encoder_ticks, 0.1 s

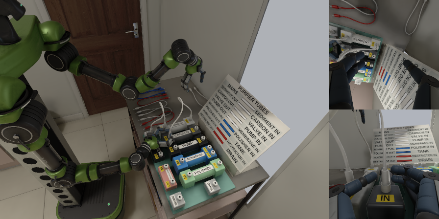R joints -5 -6 103 93 -53 -5, 611 -51 958, 93 32 19, 31 -95 4, 27, tips 0 -23 129, 12 22 130, -12 21 130. L joints -16 61 80 -30 -100 -152, 743 94 1166, 12 4 -99, 88 46 13, 86, tips 0 52 145, 12 -51 146, -12 -51 146. Torso joints 548. Base. Camera 508 -685 1757, 8 71 -70, 100 -10 1
1986,1982,3222,3105,1442,1992,27,0,-23,129,12,22,130,-12,21,130,1862,2740,2955,1704,909,318,86,0,52,145,12,-51,146,-12,-51,146,548,0,0,2048

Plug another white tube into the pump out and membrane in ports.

1995,1949,3255,3107,1433,1987,27,0,-24,130,12,22,130,-12,22,130,1861,2739,2958,1703,908,317,86,0,52,145,12,-52,146,-12,-51,147,549,0,0,2048
